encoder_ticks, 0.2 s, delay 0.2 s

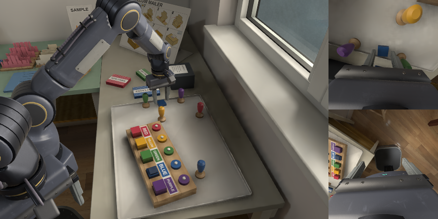R joints -58 35 -19 92 -4 68 43, 373 56 251, 0 0 -100, 0 -100 0, 110. L joints 60 35 -38 87 29 46 -131, 103 674 35, 0 0 -100, -43 -90 0, 44. Torso joints 483. Base. Camera 680 20 688, -50 59 -63, 77 64 -2
1386,2442,1829,3098,1997,2822,2538,110,2726,2451,1618,3034,2374,2575,561,44,483,0,0,2048

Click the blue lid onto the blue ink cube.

1386,2442,1829,3098,1997,2822,2538,110,2738,2474,1632,3030,2385,2557,554,21,483,0,0,2048
